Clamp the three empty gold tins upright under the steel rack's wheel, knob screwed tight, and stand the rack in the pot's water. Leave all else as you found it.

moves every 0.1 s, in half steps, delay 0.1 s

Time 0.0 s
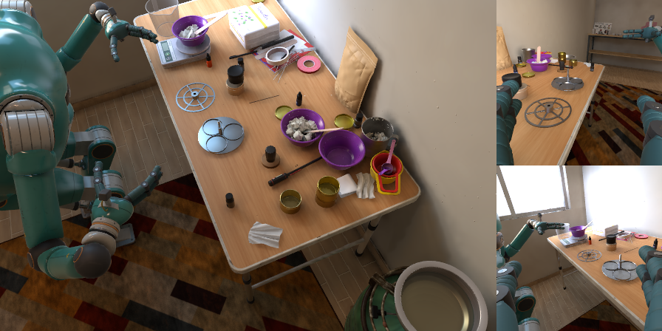C556 R420694378512507599599505488126t500425646i512574647m488574647e360738341 L397715514566507425425499434126t500575645i512426647m488426647e303753530

hold
B500499500
B501497501
B502493502
B503489503
B504486503
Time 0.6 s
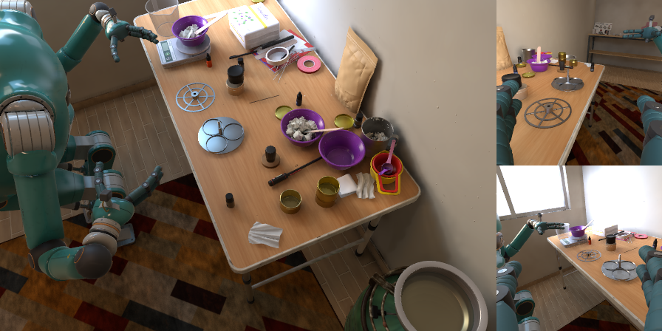C556 R422694377512507599599505488126t500425646i512574647m488574647e362738339 L398715512566507425425499434126t500575645i512426647m488426647e304753528

B505483504
B505479505
B506476505
B507474506
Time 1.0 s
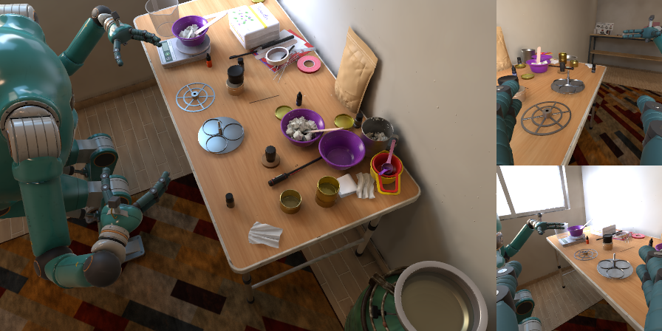C556 R428694371510507599599505489126t500425646i512574647m488574647e369738333 L402715507567507426426499433126t500575645i512426647m488426647e309753521

B508472507
B508469507
B509467508
B509465508
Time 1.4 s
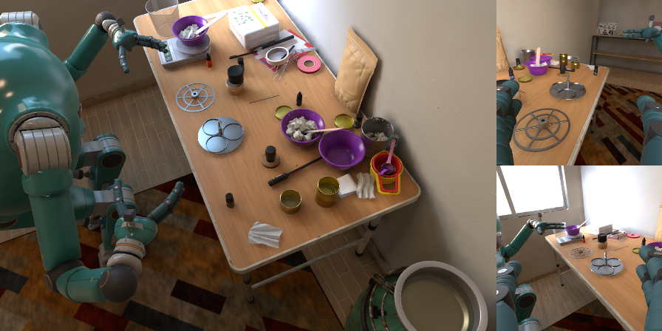C556 R437694363508507599599505491126t500425646i512574647m488574647e380738323 L409715498568507427427499431126t500575645i512426647m488426647e316753509

B510464509
B510463509
B510462509
B510462509
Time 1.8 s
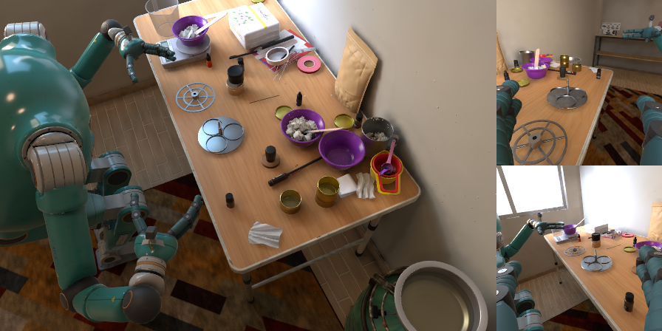C556 R450694353506507600600505494126t500425646i512574647m488574647e394738312 L418715487570507429429499429126t500575645i512426647m488426647e324753496

B510462509
B510462509
B511462509
B510463509
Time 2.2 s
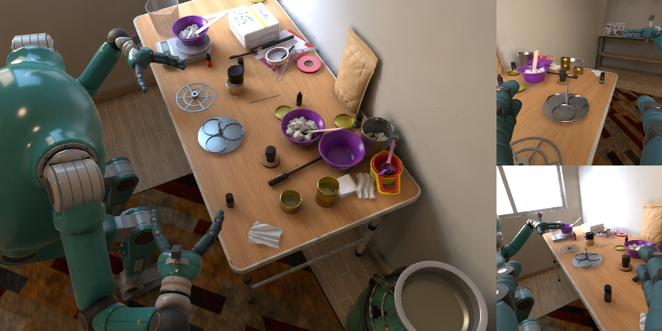C556 R463694343503507600600505497126t500425646i512574647m488574647e408738300 L427715476572507431431499428126t500575645i512426647m488426647e333753483

B510464509
B509466508
B509467507
B508469507
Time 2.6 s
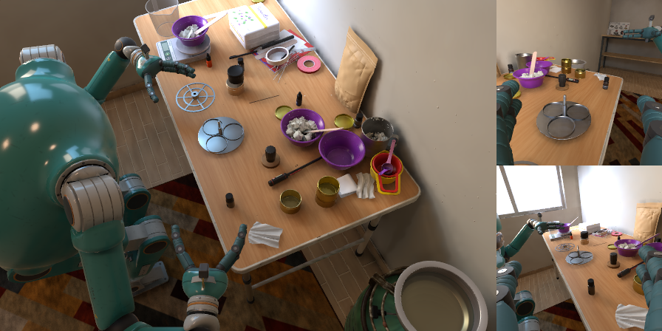C556 R476694334500507600600505499126t500425646i512574647m488574647e421738290 L436715466574507433433499426126t500575645i512426647m488426647e342753471

B508472507
B507474506
B506477506
B505480505
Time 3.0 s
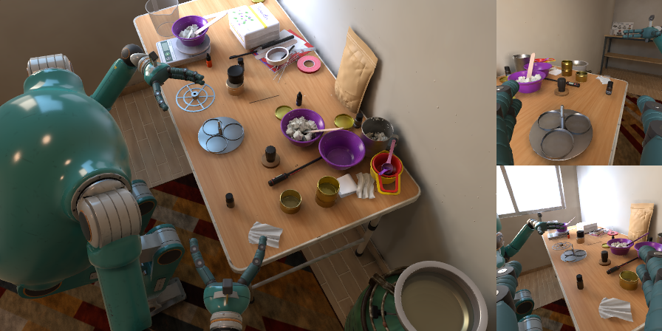C556 R486694328498507600600505501126t500425646i512574647m488574647e432738283 L444715459575507435434499424126t500575645i512426647m488426647e349753462

B504483504
B504486503
B503489503
B502493502
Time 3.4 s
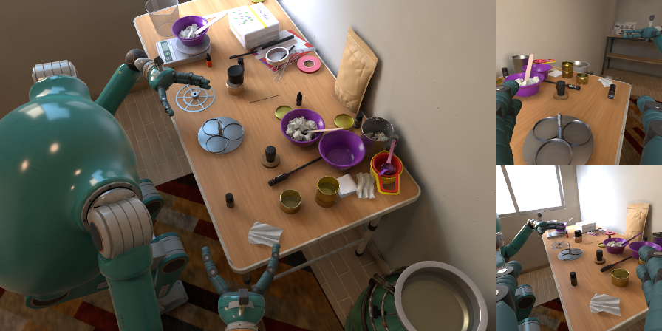C556 R491694324497507600600505503126t500425646i512574647m488574647e437738279 L448715454576507436435499424126t500575645i512426647m488426647e353753457

B501497501
hold
hold
hold
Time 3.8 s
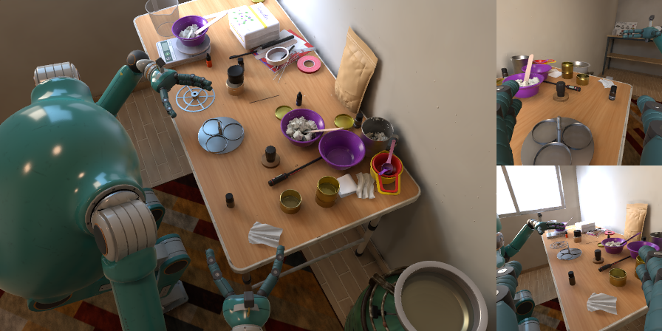C556 R492694323497507600600505503126t500425646i512574647m488574647e438738278 L448715454576507436436499423126t500575645i512426647m488426647e353753456

R501502502t500501500i500499500m500499500 L501500502
R507510515496504501500t500509500i500491500m500491500 L506500511501494504500
R514520531490506501500t500512500i500488500m500488500 L514500523501486508500
R522532550484510501500t500511500i500489500m500489500 L523500539502478512500
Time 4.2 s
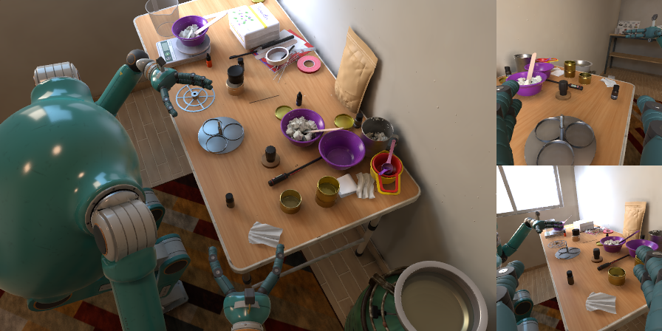C556 R494696327499510599600506500115t500433646i512565647m488565647e438739279 L450715456579510440439497420126t500575645i512426647m488426647e353752457

R530544566480514502500t500505502i500497501m500497501 L531502551503472516500
R535550577478518503500t500497500i500499500m500499500 L535502556501468516500
R536554579475518502500t500499499i500499499m500499499 L535502558502466518500
R536554581473518502500t500501498 L536502560504466518500e525492532
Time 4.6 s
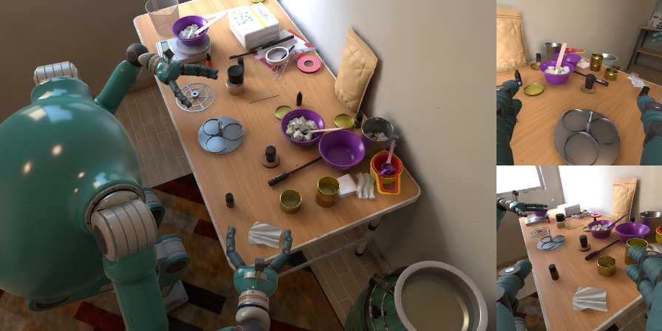C556 R502707342510526596599507488108t500435646i512561647m488561647e440742283 L457716469589522459460492409126t500575645i512426647m488426647e356750464

R536554581473518502500t500505500i500498500m500498500 L536500560504466518500e531492532
R536554581475518502500t500518501i500488501m500488501 L536502560502466518500e536490535
R536554581476520504500t500501500i500501500m500501500 L538502559502466520500e539488536
R536554581474520504500i500503499m500503499 L538502559504468520500e545486536
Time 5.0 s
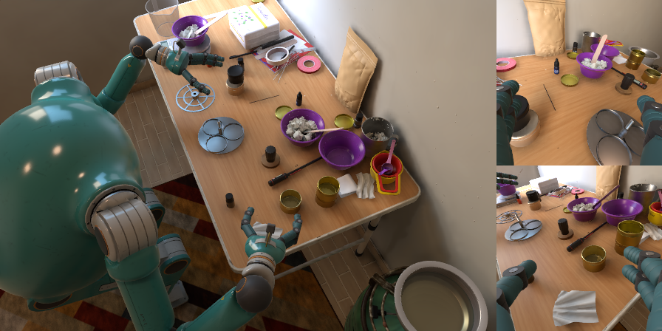C556 R510720360522544587596506473090t500447647i512554647m488554647e446744287 L466716483592535483485490402126t500575645i512426647m488426647e363748471

R536554581473518502500i500506499m500506499 L537502557504468518500
R536552579475518502500 L538502559504466518500
R531546572478516503500e553510548 L538500559504466520500
R523536553484512501500e539510544 L538502559502466520500
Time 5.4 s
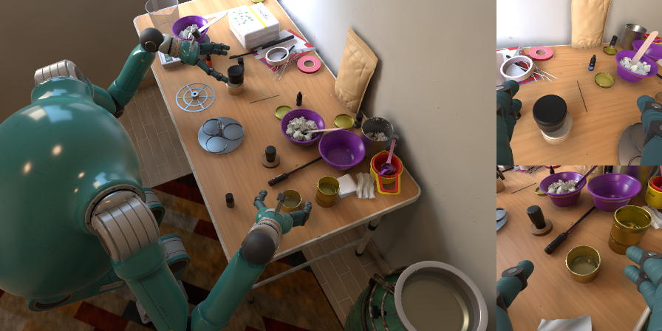C556 R518731376531559575592502460103t500439646i512560646m488560646e457745295 L474717496588548506511493401126t500575645i512426647m488426647e375744479

R515524535488508502500 L538502559502466518500
R507512517 L537502555504468518500e562474524
R504504505 L534502552504470518500
L527502540502478514500
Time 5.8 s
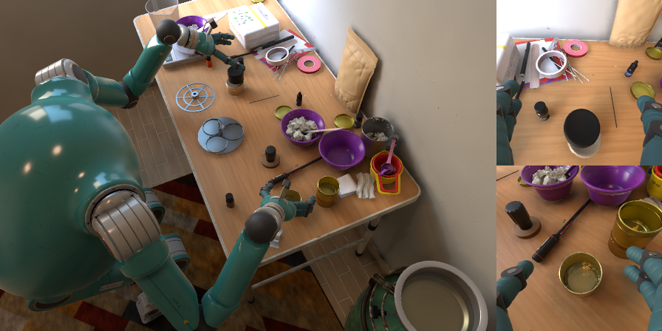C556 R521734381533563570590500457104t500439646i512560646m488560646e461746299 L482718509576559527535498406126t500575645i512426647m488426647e388738485

L517500526502486508500e521478519
L508500512501492504500e504488513
hold
hold
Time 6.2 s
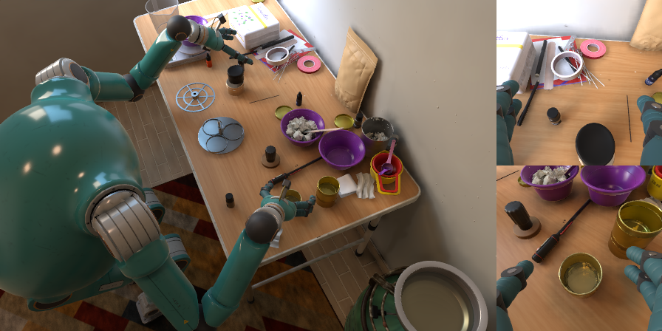C556 R521734381533563570590500457104t500439646i512560646m488560646e461746299 L484718513571562533542500409126t500575645i512426647m488426647e391735487

hold
R501518504t500510500i500491500m500491500
R502536508t500514500i500488500m500488500
R502544506i500488500m500488500
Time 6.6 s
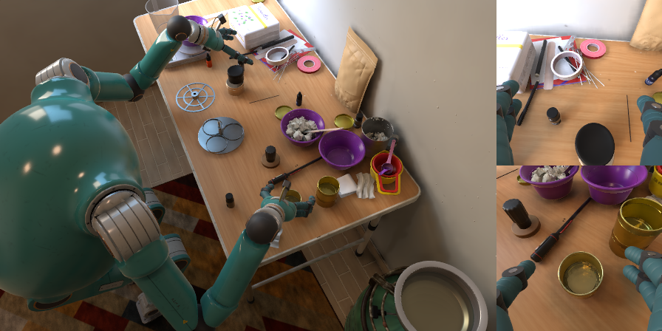C556 R521738382533563570590500457089t500447646i512553646m488553646e459747299 L484718513571562533542500409126t500575645i512426647m488426647e391735487

R501542504i500488500m500488500
R503532503i500488500m500488500
R501522502t500503500i500488500m500488500e483508506
R500510500t500506500i500495500m500495500
